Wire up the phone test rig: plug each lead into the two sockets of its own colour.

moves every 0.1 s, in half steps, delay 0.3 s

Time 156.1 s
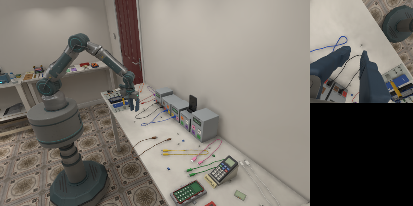C528 R454667538500600500414500551030e381540543

R502546500
R498542500
R496540501
R496532501
R498522500
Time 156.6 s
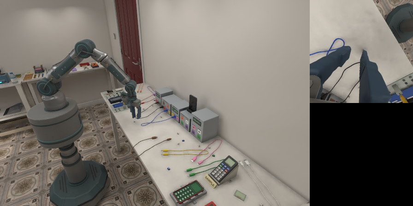C528 R455682537499600500414500551030e389549542

R498514500
R498508500
R498504500
hold
hold
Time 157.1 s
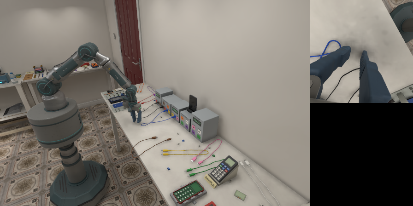C528 R455691537500600500414500551030e393554542

R483502495500520500500
R467502487500538500500
R457502483500548500500
R455502483500548500500
R457502483500548500500
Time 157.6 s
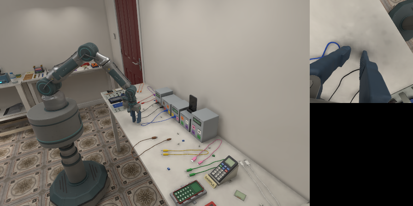C528 R454691537500600500419500558030e392554542

R457502483500548500500
R457502483500548500500
R457502483500550502500
R457502483500548502500
R459502485498546502500
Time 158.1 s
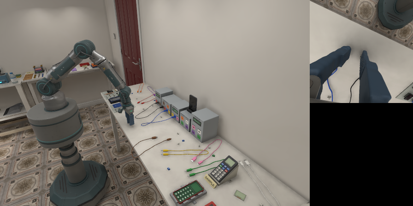C528 R444691532501600500449500586030e389549539

R470502491498530500500
R485500496
R494494501
R496482503
R495450517
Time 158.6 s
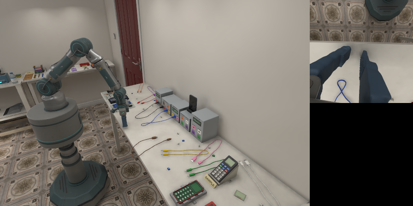C528 R436691529501600500481500598030e386546537

R493426532500500500500
R493440528
hold
R498498500
hold
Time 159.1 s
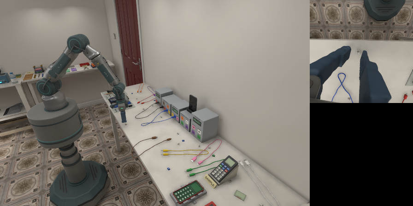C528 R435681533501600500481500598030e381540539

hold
hold
R495470509500496500494
R493442519502488500500
R485424541504470499500
R478426563506450501500
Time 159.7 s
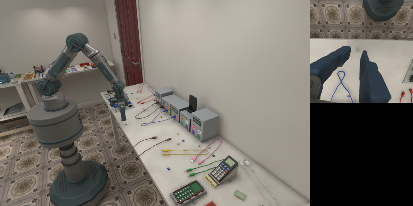C528 R435680533500600500481500598030e379538540

R472436584507436503500
R467448595507430503500
R464460597507426503500
R464468595507424505500
R463476592507424507500
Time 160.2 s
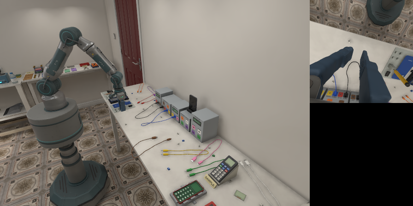C528 R432665545499600503452497588024e369529545

R464480587507424507500
R464482585507424507500
R463486583506424509500
R463488579504424510500
R464492577502426510500
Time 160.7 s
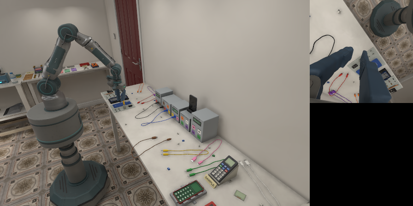C528 R424658566493600505412491546024e362525555

R464492577501426508500
R464494575499426508500
R466496575499424508500
R468498574499424508500
R470502576497426509500
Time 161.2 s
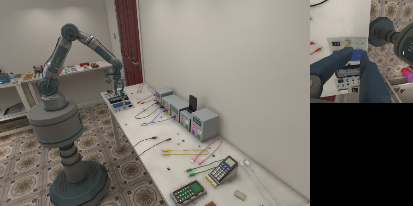C528 R415655589483598499405483476024e361525566

R472502576495426507500
R477504577495426505500
R477506577495426505500
R479508581495426505500
R484510584495424505500
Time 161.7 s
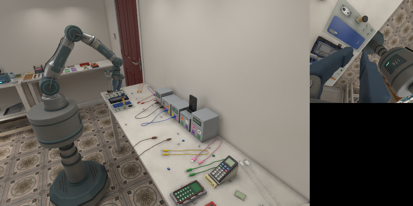C528 R408655608481597484441476423024e360529580

R486510586494424503500
R488512587494426501500
R489512593494426499500
R490514597494426499500
R491516601493428497500
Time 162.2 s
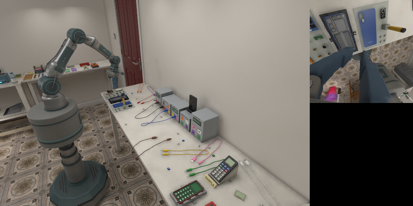C528 R404658629493595469502469405024e356535597

R491518601493432497500
R490516595495442497500
R489514581497454496500
R488510563502472498500
R490506546502486498500
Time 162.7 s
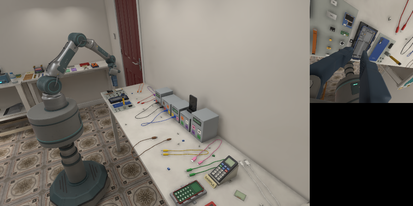C528 R402662654515592465557463427024e350545613

R494502525502494500500
hold
R500498498
hold
hold
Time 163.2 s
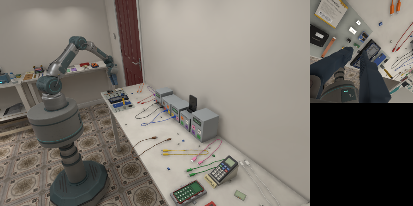C528 R399665669524591468572461443024e346551621

hold
R499498496
R501496494
R501496494
hold
hold
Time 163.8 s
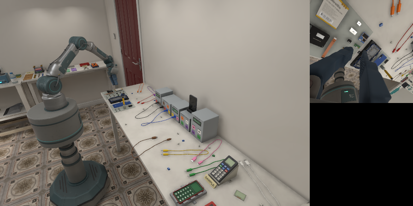C528 R399665670524592468572461443024e346551621

hold
B501497500
B504490500
B508479500
B512467500
B516456500
B519447500
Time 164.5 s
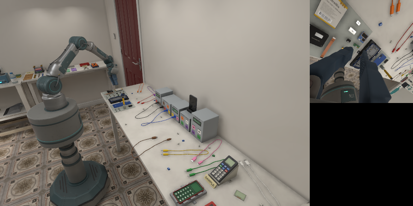C528 R400665669524592468572461443024e347551620

B521441500
B523436500
B524434500
B525433500
B524435500
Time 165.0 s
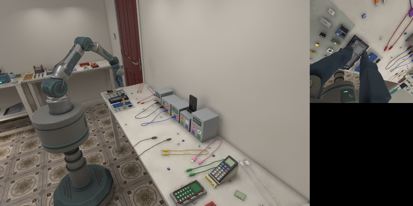C528 R419665653524592468572461443024e365551604

B522440500
B519447500
B516456500
B512465500
B508476500
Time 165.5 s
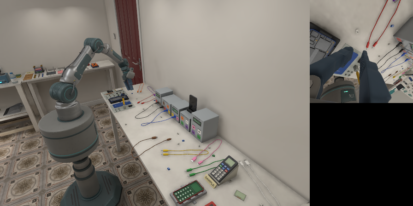C528 R445665630524592468572461443024e391551581

hold
hold
hold
hold
hold
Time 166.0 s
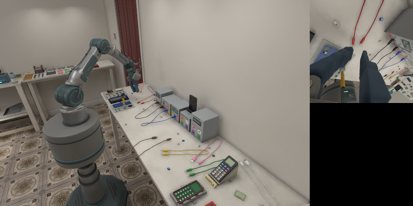C528 R457665619524592469572462443024e404551570

R503524495500498500500
R502550498500496500500
R502572500500494500500
R504568499502492500500
R503560495502492500500
